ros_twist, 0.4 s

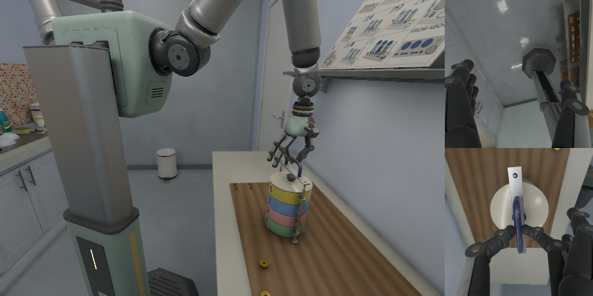R 154 -573 1108, 4 0 -100, -47 88 -2, 6, tips 0 -13 144, 23 78 145, 0 10 146, -23 78 145. L 430 361 1371, 0 0 -100, 0 -100 0, 126, tips 0 76 145, 23 -74 147, 0 -74 147, -23 -74 147. Base. Camera -500 -547 1367, 88 31 -35, 34 -94 2

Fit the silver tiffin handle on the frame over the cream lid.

right_twist: {linear: {x: 0.001, y: -0.002, z: -0.024}, angular: {x: 0.00, y: 0.00, z: 0.00}}
right_gripper: {position: 0.000}
right_thumb: {thumb_x: 0.000, thumb_y: 0.000, thumb_z: 0.000}
right_index: {index_x: 0.000, index_y: 0.000, index_z: 0.000}
right_middle: {middle_x: 0.000, middle_y: 0.000, middle_z: 0.000}
right_ring: {ring_x: 0.000, ring_y: 0.000, ring_z: 0.000}
left_twist: {linear: {x: 0.000, y: -0.001, z: 0.000}, angular: {x: 0.00, y: 0.00, z: 0.00}}
left_gripper: {position: 0.126}
left_thumb: {thumb_x: 0.000, thumb_y: 0.000, thumb_z: 0.000}
left_index: {index_x: 0.000, index_y: 0.000, index_z: 0.000}
left_middle: {middle_x: 0.000, middle_y: 0.000, middle_z: 0.000}
left_ring: {ring_x: 0.000, ring_y: 0.000, ring_z: 0.000}
cmd_vel: {linear: {x: 0.000, y: 0.000}, angular: {z: 0.000}}
